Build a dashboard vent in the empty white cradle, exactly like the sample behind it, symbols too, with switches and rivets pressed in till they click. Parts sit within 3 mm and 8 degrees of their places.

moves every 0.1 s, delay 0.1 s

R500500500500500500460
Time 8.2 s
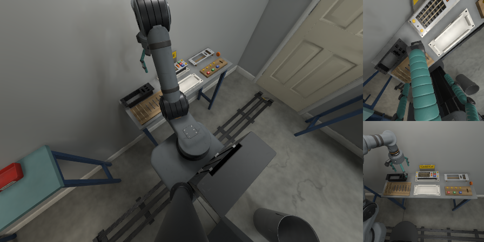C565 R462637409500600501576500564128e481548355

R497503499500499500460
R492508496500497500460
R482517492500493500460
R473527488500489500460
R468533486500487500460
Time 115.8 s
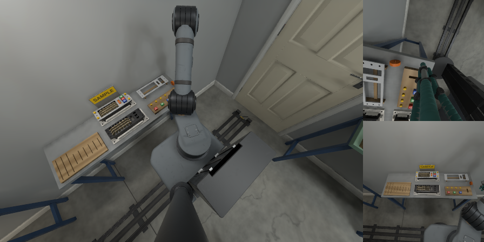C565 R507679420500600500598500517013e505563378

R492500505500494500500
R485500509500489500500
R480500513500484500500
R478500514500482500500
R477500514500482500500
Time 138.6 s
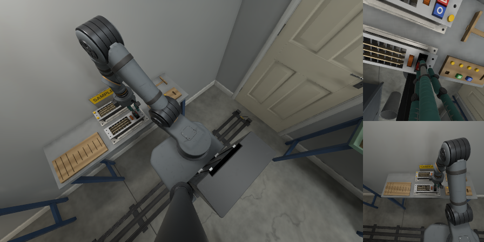C565 R422679352500600500479500598025e446554337

hold
R501501500
R500504500
R500505500
R500504500
R500503500
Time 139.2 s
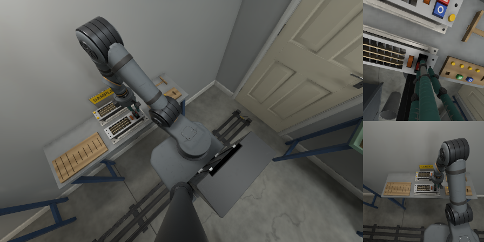C565 R422681352500600500479500598025e445554337

R500503500
R500503500
R500503500
R500502500
R500501500
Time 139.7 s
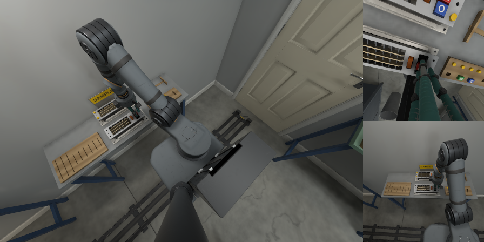C565 R422683352500600500479500598025e444556338

hold
hold
R500503500
R500507500
R500508500
R500508501
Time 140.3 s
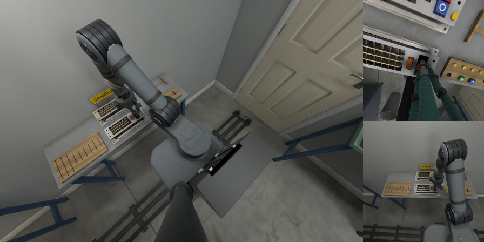C565 R422684352500600500479500598025e443556339

R500508500
R500508500500500499510
R500505500500500499506
R499500500
R499497500
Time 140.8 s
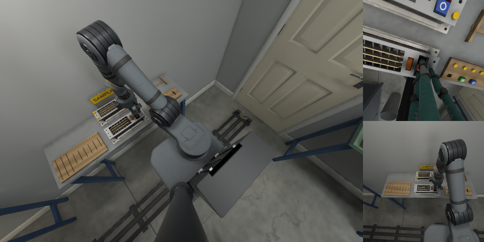C565 R422685352500600500479500598029e442557339

R500496500
hold
hold
hold
R501492501
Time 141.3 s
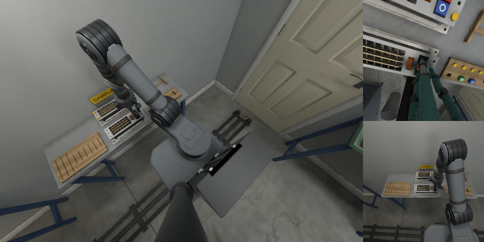C565 R422684352500600500479500598031e443556338

R505484503500502500508
R520487513500508500500
R535494524500514500500
R544499531500517500500
R546500533500517500500
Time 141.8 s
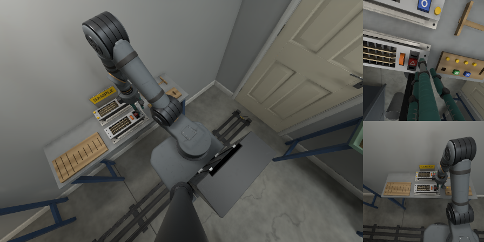C565 R430679358500600500490500599039e451552341

R545500531500517500500
R544500530500517500500
R542505529500517499500
R538512527500515499500
R525520518501510500500
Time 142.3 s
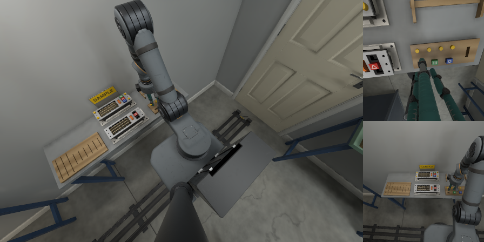C565 R452679373499600500519500598039e468552355

R513525510501505500500
R505520503
R501513501
R500506499
hold
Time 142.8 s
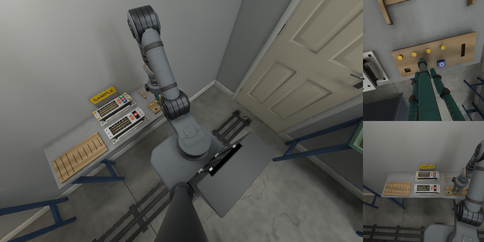C565 R462690380500600500532500595039e470559366

hold
hold
hold
R500504500
R501507500
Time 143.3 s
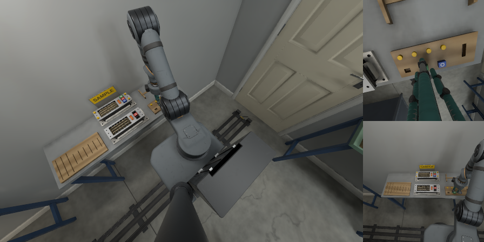C565 R462690380499600501532499595039e470559366

R501508501
R500506501500500500461
R500504500
R500502500
hold
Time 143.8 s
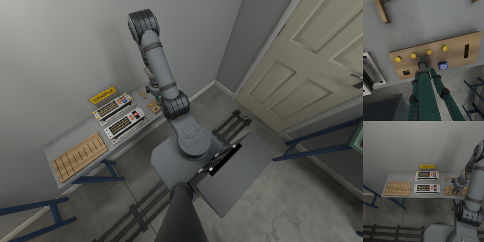C565 R462694380500600500531500595035e469562368

hold
hold
R500499500
R500492500
R498481499
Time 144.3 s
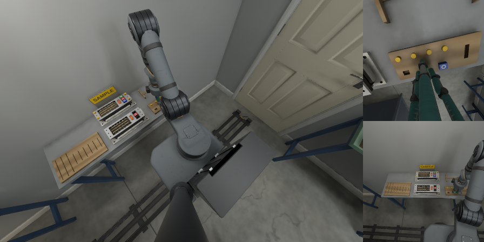C565 R462694380500600501531500595031e469562368

R492467496
R484459491
R470467485
R458481480
R450492477499500499500
